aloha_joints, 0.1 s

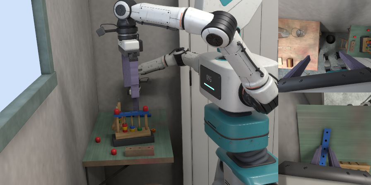R joints 91 90 -112 61 -80 72 -10, 308 -713 15, 0 0 -100, 34 94 0, 25. L joints 144 13 -125 65 -36 99 -141, 474 121 415, 0 0 -100, 0 -100 0, 128. Torso joints 384. Base. Camera 674 1291 750, -18 -94 -28, -98 21 -6
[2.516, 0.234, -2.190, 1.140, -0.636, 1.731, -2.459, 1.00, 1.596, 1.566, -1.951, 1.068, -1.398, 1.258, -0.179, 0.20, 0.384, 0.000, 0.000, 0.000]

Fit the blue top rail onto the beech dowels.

[2.516, 0.234, -2.190, 1.140, -0.636, 1.731, -2.459, 1.00, 1.597, 1.568, -1.949, 1.069, -1.400, 1.262, -0.178, 0.00, 0.385, 0.000, 0.000, 0.000]
